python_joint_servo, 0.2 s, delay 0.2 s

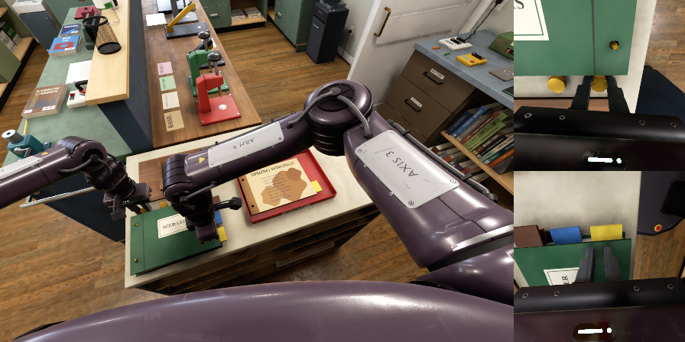R joints 87 -10 -112 87 -68 -2 84, 347 108 46, 0 0 -100, -97 -23 0, 13. L joints 69 61 -92 92 -70 -11 127, 452 339 16, 0 0 -100, -13 99 0, 23. Torso joints 819. Base. Head -6 55. Camera 126 -5 659, 57 -6 -82, -10 -100 0
right.servo_j([1.519, -0.166, -1.958, 1.525, -1.192, -0.039, 1.466])
right.gripper.move(0.013)
left.servo_j([1.207, 1.068, -1.607, 1.608, -1.217, -0.187, 2.211])
left.gripper.move(0.023)
torso.move(0.819)
base.move(0.000, 0.000, 0.000)
head.move(-0.098, 0.962)

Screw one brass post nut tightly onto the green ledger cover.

right.servo_j([1.513, -0.169, -1.964, 1.519, -1.187, -0.043, 1.464])
left.servo_j([1.247, 1.080, -1.627, 1.632, -1.235, -0.172, 2.227])
left.gripper.move(0.012)
torso.move(0.820)
